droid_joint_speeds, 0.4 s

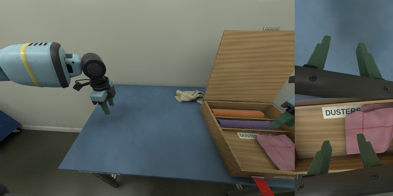R joints 129 77 -87 105 -85 102 18, 444 -459 147, 0 0 -100, 18 -98 0, 44. L joints 142 41 -115 103 105 -78 -33, 507 214 102, 0 0 -100, 100 1 0, 45. Torso joints 380. Base. Head 5 42. Camera 203 4 450, 74 7 -67, 9 -100 0

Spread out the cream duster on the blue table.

[0.00, 0.05, 0.01, 0.02, 0.01, 0.00, -0.03, 0.60, 0.03, 0.00, 0.01, 0.07, 0.00, -0.01, 0.07, 0.59, 0.000, 0.067, 0.053, 0.000, 0.00, 0.00]
